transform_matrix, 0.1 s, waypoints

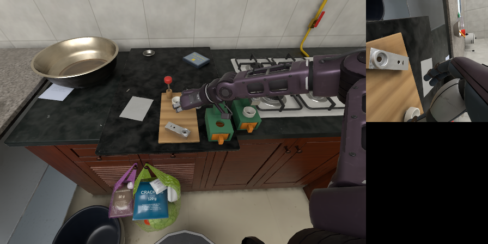R 550 -115 105, 57 -1 -82, -1 100 -1, 63, tips 12 2 105, 20 77 105, 6 77 106, -8 34 56, -18 33 50. Base. Head -11 50. Camera 127 -16 542, 63 -12 -77, -19 -98 0
matrix: -0.818 -0.009 0.575 0.550 -0.015 1.000 -0.006 -0.115 -0.574 -0.013 -0.818 0.105; gripper: 0.063; thumb: 0.012 0.002 0.105; index: 0.020 0.077 0.105; middle: 0.006 0.077 0.106; ring: -0.008 0.034 0.056; little: -0.018 0.033 0.050
base: 0.000 0.000 0.000
head: -0.191 0.874

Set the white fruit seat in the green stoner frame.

matrix: -0.820 -0.029 0.571 0.609 -0.030 1.000 0.009 -0.103 -0.571 -0.010 -0.821 0.104; thumb: 0.013 0.002 0.105; index: 0.020 0.078 0.105; middle: 0.006 0.076 0.106; little: -0.018 0.033 0.051
head: -0.188 0.863
